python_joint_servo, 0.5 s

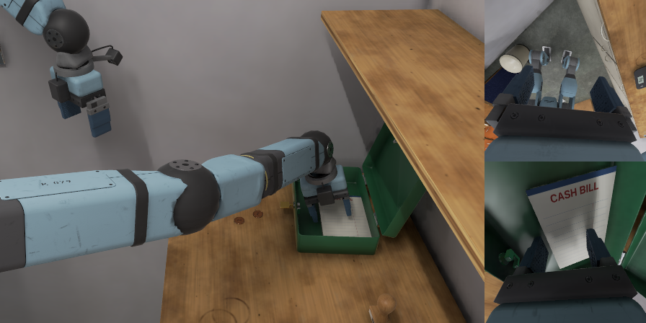R joints 75 19 -97 26 -103 64 -25, 855 -413 31, 19 -24 -95, 60 -74 31, 64. L joints 134 -6 -137 99 -37 48 -117, 510 -38 271, 0 0 -100, 0 -100 0, 94. Torso joints 386. Camera 126 -787 719, 61 54 -57, 66 -75 1
right.servo_j([1.311, 0.327, -1.685, 0.450, -1.793, 1.112, -0.442])
right.gripper.move(0.064)
left.servo_j([2.341, -0.100, -2.384, 1.730, -0.642, 0.834, -2.044])
left.gripper.move(0.094)
torso.move(0.386)

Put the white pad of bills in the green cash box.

right.servo_j([1.385, 0.419, -1.703, 0.666, -1.819, 1.193, -0.332])
left.servo_j([2.341, -0.099, -2.385, 1.731, -0.642, 0.833, -2.043])
